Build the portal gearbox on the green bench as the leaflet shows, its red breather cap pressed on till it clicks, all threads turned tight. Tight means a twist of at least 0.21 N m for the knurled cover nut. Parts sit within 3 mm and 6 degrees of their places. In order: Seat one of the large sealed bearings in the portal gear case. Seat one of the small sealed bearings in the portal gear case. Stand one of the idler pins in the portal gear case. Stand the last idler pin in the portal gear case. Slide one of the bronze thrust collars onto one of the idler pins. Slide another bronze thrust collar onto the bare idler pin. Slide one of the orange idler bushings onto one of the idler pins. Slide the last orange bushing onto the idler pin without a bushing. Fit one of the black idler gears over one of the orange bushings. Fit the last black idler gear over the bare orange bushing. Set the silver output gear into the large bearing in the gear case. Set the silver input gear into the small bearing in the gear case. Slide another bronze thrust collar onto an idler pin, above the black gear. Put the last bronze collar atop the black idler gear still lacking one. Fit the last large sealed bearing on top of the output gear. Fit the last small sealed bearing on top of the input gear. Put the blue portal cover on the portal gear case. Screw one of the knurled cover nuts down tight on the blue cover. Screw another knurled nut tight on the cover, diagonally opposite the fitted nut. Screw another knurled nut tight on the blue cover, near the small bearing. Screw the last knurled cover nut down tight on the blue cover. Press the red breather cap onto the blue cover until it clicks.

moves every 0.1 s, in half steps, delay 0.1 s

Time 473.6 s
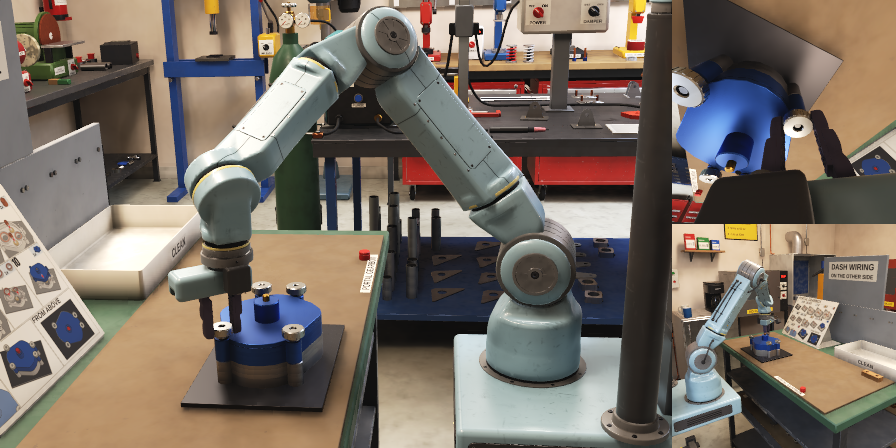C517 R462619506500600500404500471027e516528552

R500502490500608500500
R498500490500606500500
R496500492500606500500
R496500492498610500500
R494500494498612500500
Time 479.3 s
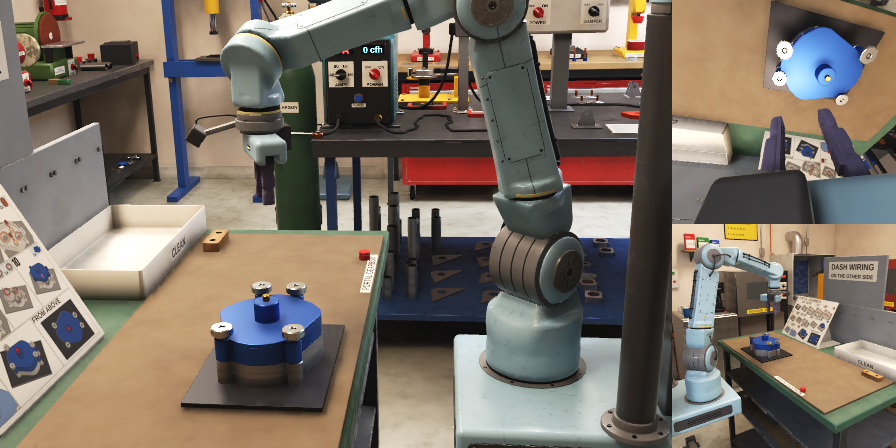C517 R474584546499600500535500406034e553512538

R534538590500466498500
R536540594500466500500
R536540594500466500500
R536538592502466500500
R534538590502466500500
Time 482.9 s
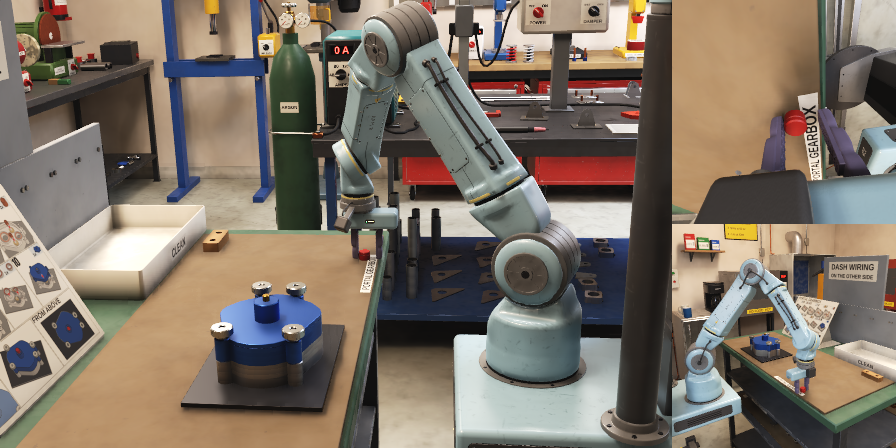C517 R509639632500600500599500488034e525528578

hold
hold
hold
hold
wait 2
R498470496
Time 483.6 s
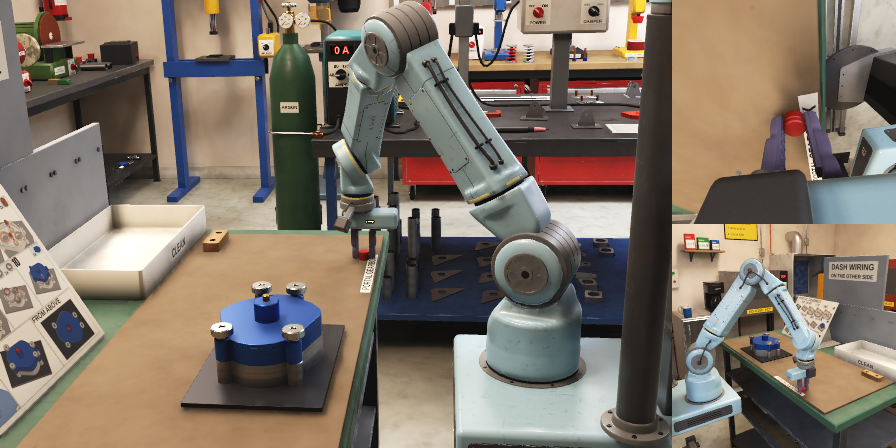C517 R509639632500600500599500488021e525528578

R498442490
R493436472
R486446457500496500500
R481458437500484500500
R476470421500472500500
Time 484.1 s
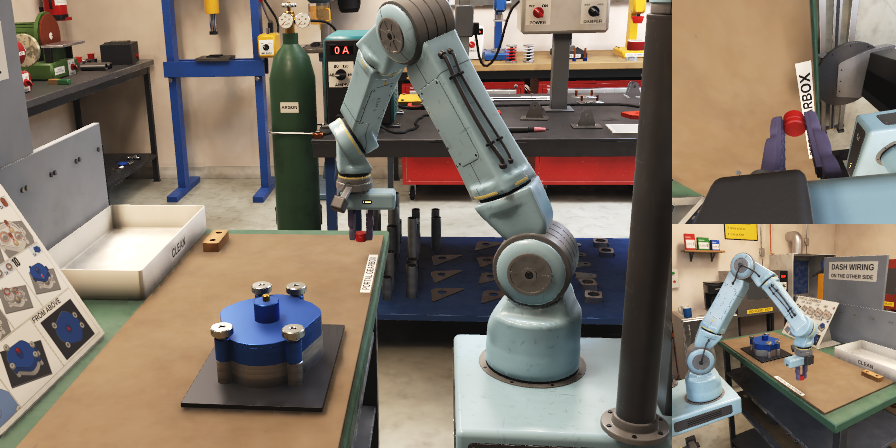C517 R506625625500600500600500491021e534520567

R472478413500464500500
R472480411500462500500
R472480411498462500500
R472482411498462500500
R472482411500462500500
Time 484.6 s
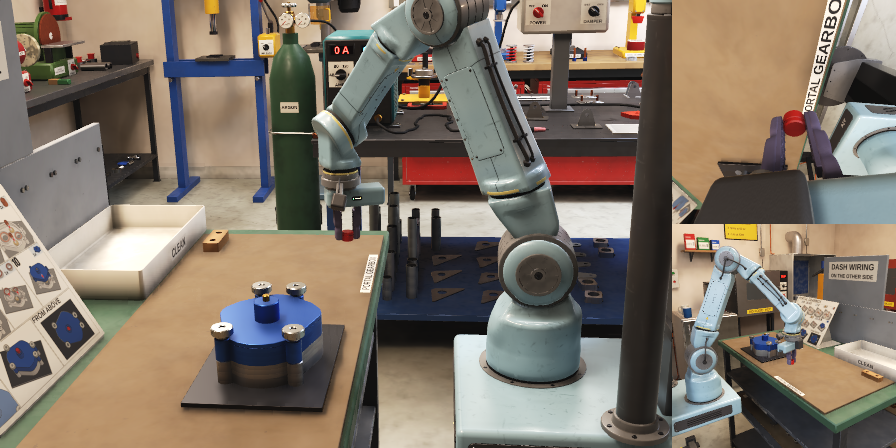C517 R499619601500600500597500524021e544515555

R472480407500462500500
R472480409500464500500
R472480411500464500500
R472480411500462500500
R472480411500462500500
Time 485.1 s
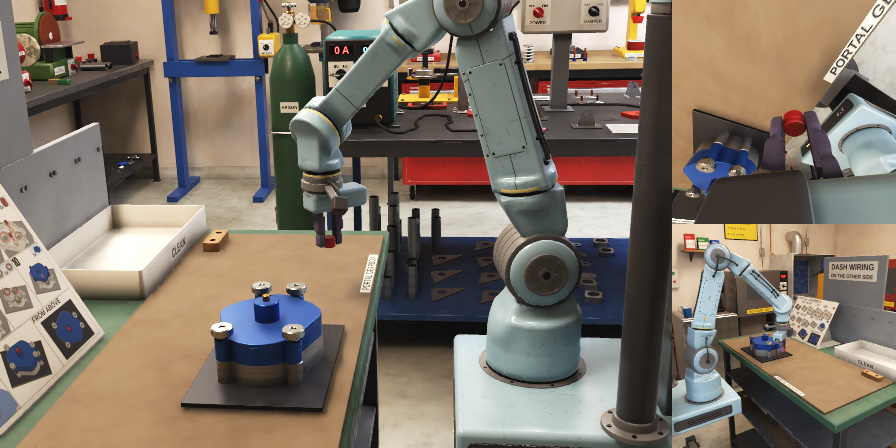C517 R491614576500600500582500557021e551512549

R472480409498462500500
R472480407498462500500
R472482411500464500500
R472480409500462500500
R472480411500462500500
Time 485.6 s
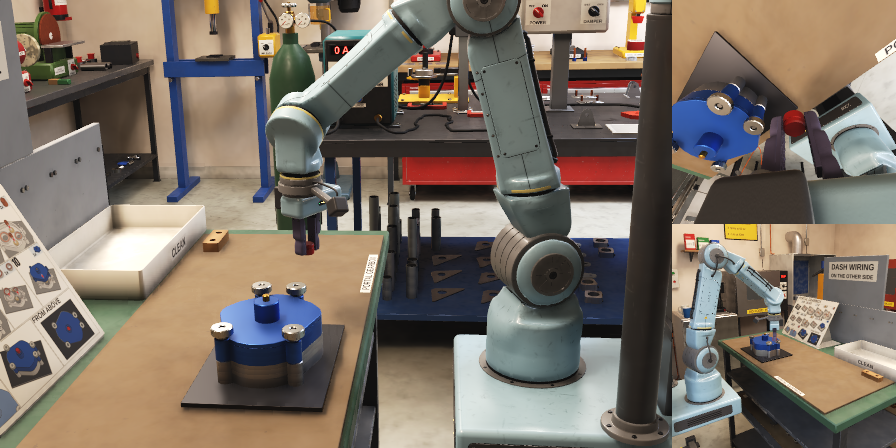C517 R484608552500600500557500582021e552512544

R472480409500462500500
R472480411500464500500
R472480411498464500500
R474482413498464500500
R476490421500468500500
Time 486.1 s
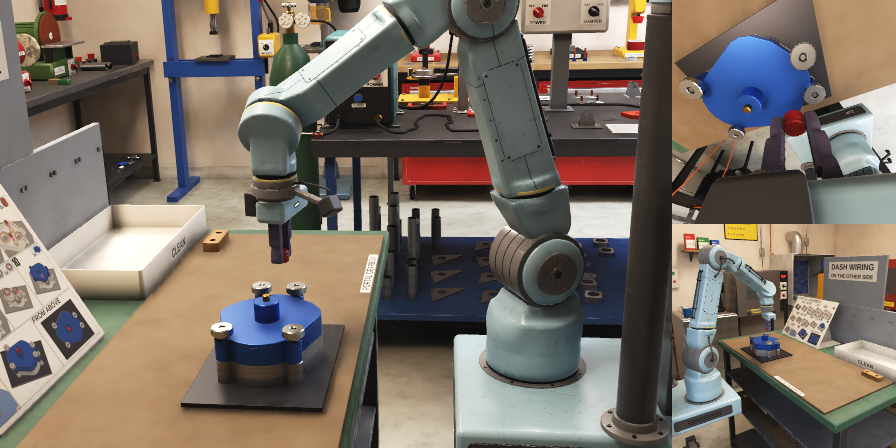C517 R476603527500600500524500597021e547514538

R483514447500482500500
R491538474
R496536492e483506485
R500522498
hold
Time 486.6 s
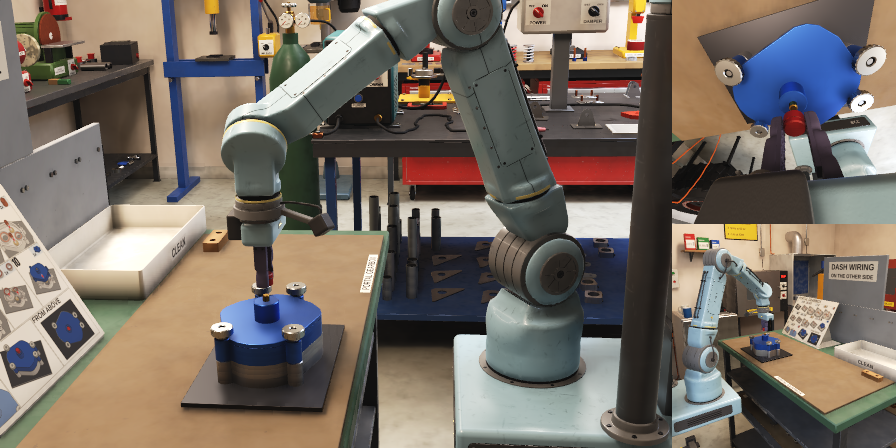C517 R473608517500600500513500599021e541516534

R500502502
hold
hold
R500502502
R500506502
R500510502
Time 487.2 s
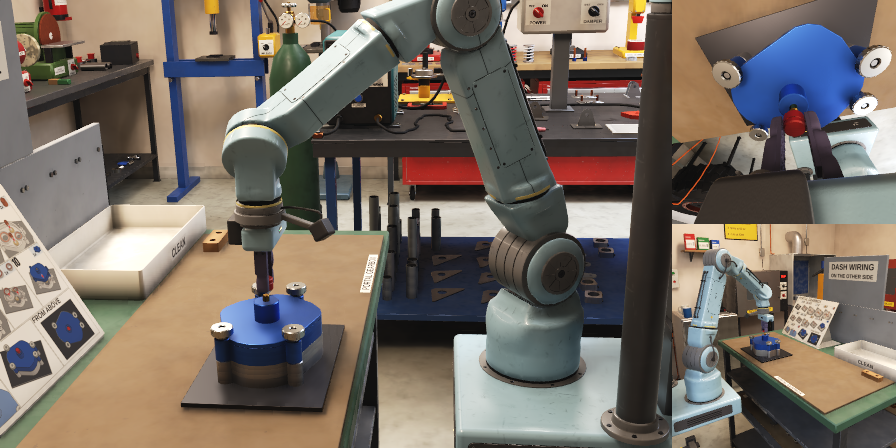C517 R473609517500600500513500599021e541516534

R500510502
R500510502
R500508500
R500508500
R500510500
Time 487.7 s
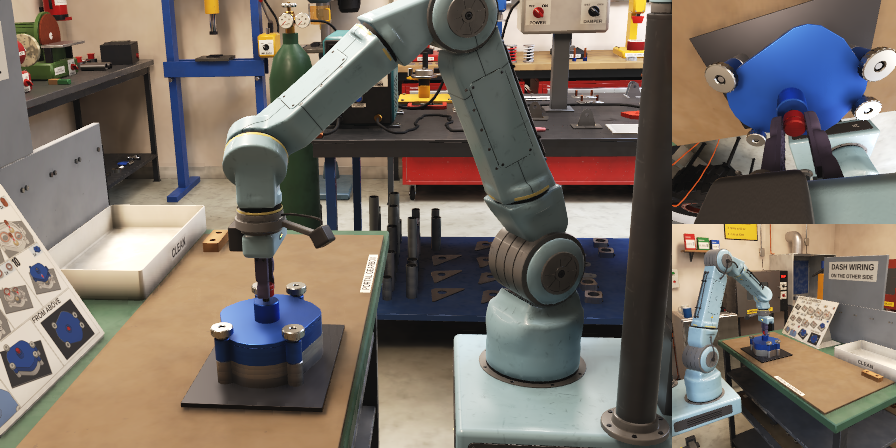C517 R473611517500600500513500599021e540516533

R500510500
R500510500
R500510500
R500514500500498500500
R502514500
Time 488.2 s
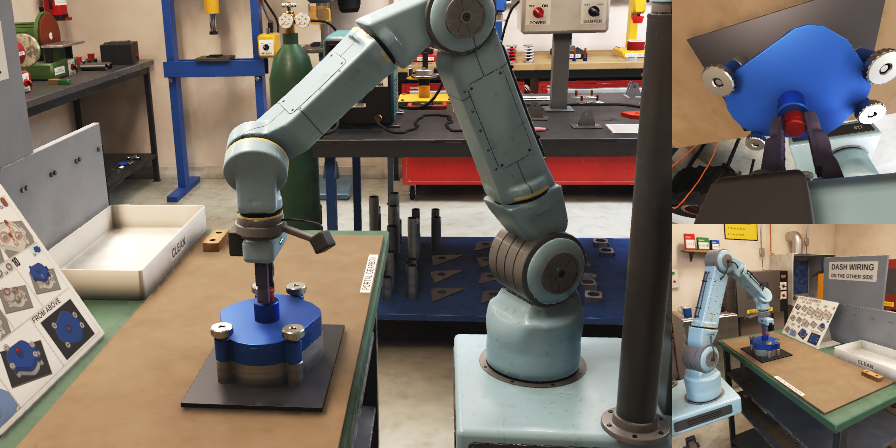C517 R473613517500600500513500599021e539517533

R500500500500500500500
hold
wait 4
R502498502
R502494502
hold
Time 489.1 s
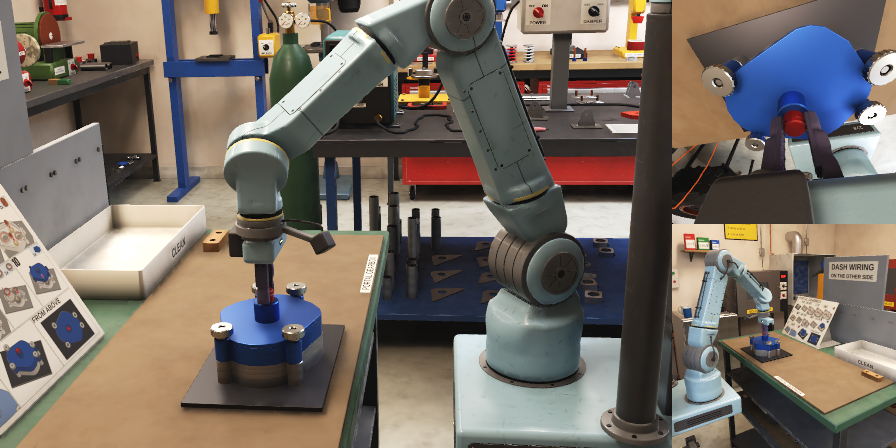C517 R473613517500600500512500599021e539517533

hold
hold
R502498500
R502500500500500500510
R502500500500500500509
hold
R500500502
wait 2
R500494500
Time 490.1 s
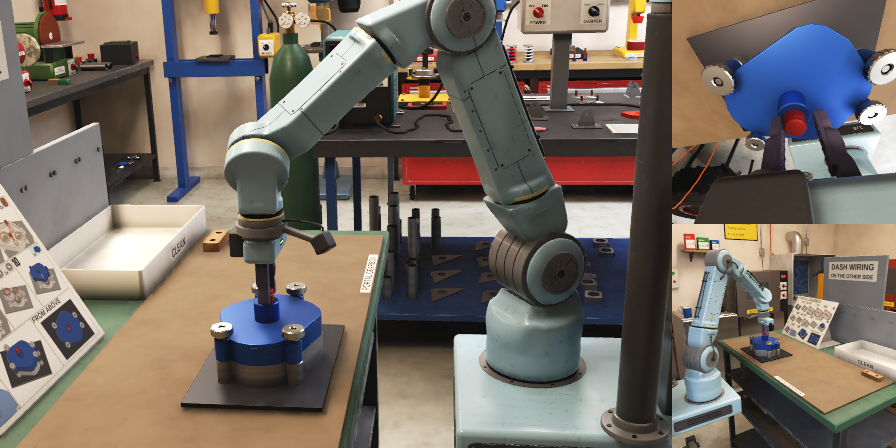C517 R473613517500600500512500599030e539517533

R500484498
R500462500
R502446500
R512438503
R524434505500500500540
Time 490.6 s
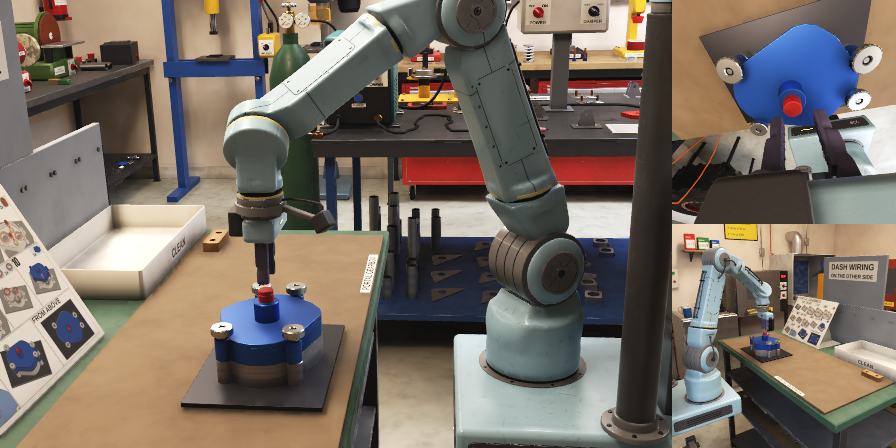C517 R474602518499600500513500599030e545514535

R538426508500500498540
R549422510500500498540
R545434510500500500536
R532452508
R516476503
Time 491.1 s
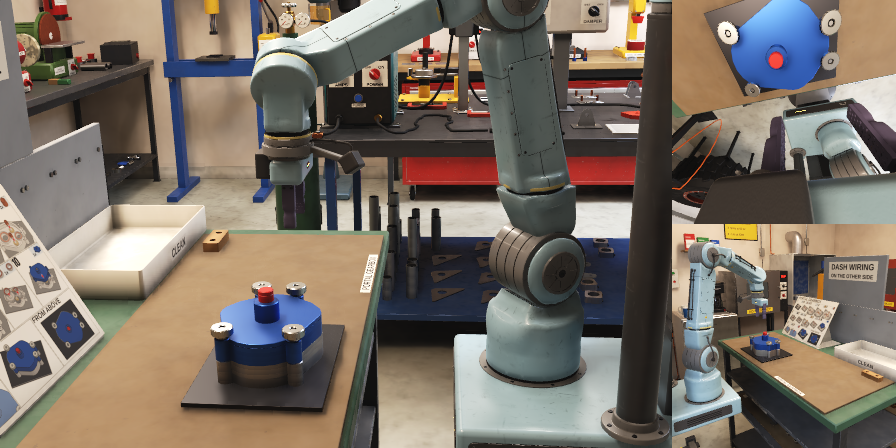C517 R484584520500600500513500599072e560510541

R504492500
hold
hold
hold
hold
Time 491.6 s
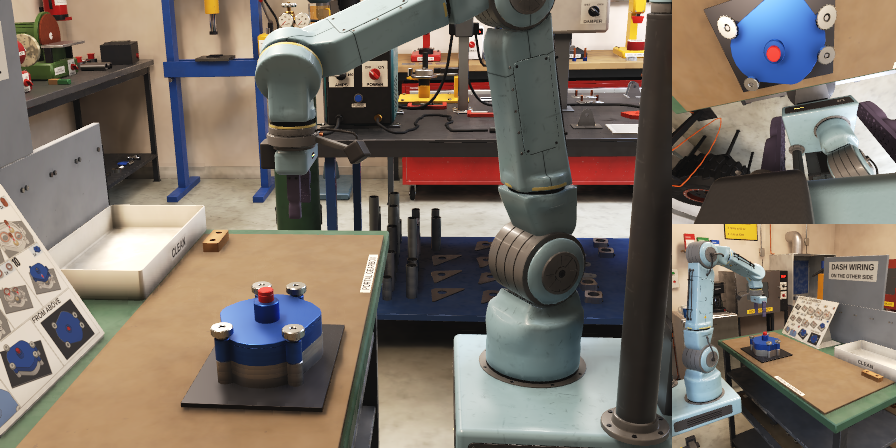C517 R485583520500600500513500599072e561510542

hold
hold
hold
hold
hold
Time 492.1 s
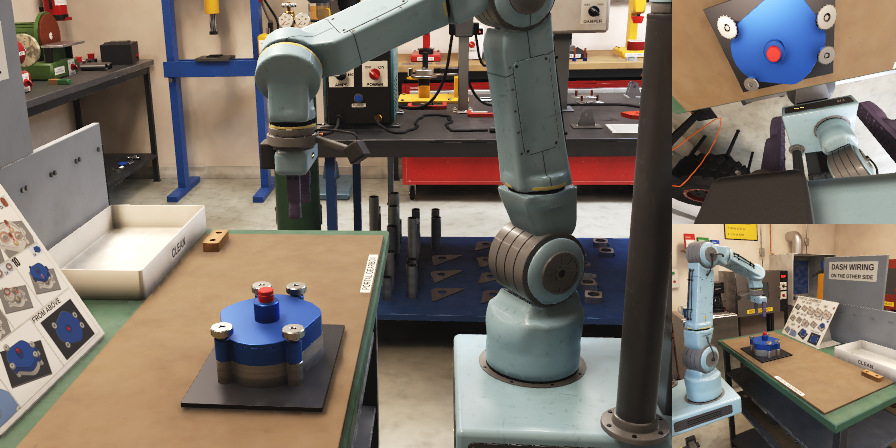C517 R485583520500600500513500599072e561510542

done
